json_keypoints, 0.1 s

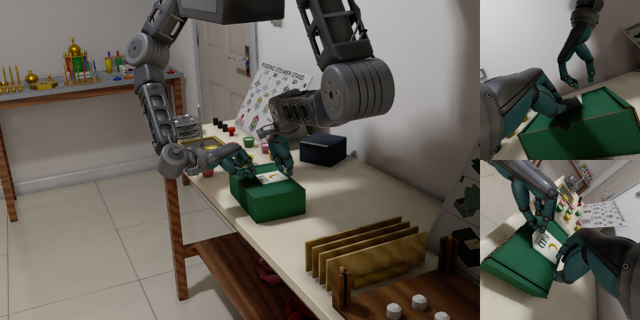R 112 -34 917, 24 -5 -97, 8 100 -3, 28, tips 15 25 125, 21 68 126, 4 68 125, -12 69 122. L 39 31 897, 68 -15 -72, -73 -15 -67, 0, tips 15 -41 124, 17 -52 126, 6 -45 65, -10 -43 57. Base. Camera -488 -1181 1427, 35 87 -35, 92 -40 -5
{"right": {"points": [83.7, -27.8, 1033.4, 110.2, -57.5, 917.7, 114.2, -9.6, 916.3], "thumb": [14.9, 25.3, 124.6], "index": [21.1, 68.5, 125.6], "middle": [4.0, 68.3, 125.0], "ring": [-12.4, 69.3, 121.6]}, "left": {"points": [-42.5, 48.2, 983.2, 32.1, 29.1, 890.7, 46.8, 32.1, 904.0], "thumb": [15.3, -40.7, 123.8], "index": [16.5, -52.0, 125.6], "middle": [6.4, -44.9, 64.7], "ring": [-10.2, -42.8, 57.3]}, "base": [0.0, 0.0, 0.000]}

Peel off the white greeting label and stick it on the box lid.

{"right": {"points": [82.7, 9.4, 1022.0, 115.5, -18.4, 907.3, 119.0, 29.5, 906.8], "thumb": [14.9, 25.4, 124.6], "index": [21.0, 67.8, 125.8], "middle": [4.0, 68.7, 124.7]}, "left": {"points": [-41.3, 49.7, 983.7, 33.1, 29.8, 891.1, 47.7, 32.6, 904.4], "thumb": [16.7, -46.4, 122.0], "index": [17.3, -45.8, 123.5], "middle": [6.4, -44.9, 64.9], "ring": [-10.2, -42.7, 56.8]}, "base": [0.0, -0.1, 0.000]}
